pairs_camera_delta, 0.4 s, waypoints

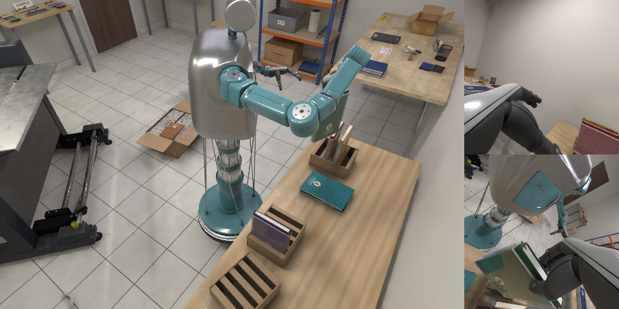R 408 -231 1138, 33 66 68, -51 -48 71, 17, tips 15 31 124, 24 64 125, 6 63 126. L 314 -388 1540, 47 84 -28, -87 49 -1, 96, tips 15 12 123, 21 -106 124, 4 -106 125. Base. Camera 1093, -2 -72 -70

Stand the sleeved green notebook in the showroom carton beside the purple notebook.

R: position x=-67 y=+74 z=-104 rotation rx=-3.6 ry=+16.8 rz=+19.3 grip=-15 thumb thumb_x=+2 thumb_y=+23 thumb_z=-9 index index_x=-2 index_y=-13 index_z=-4 middle middle_x=+0 middle_y=-12 middle_z=-5 | L: position x=+0 y=+0 z=+0
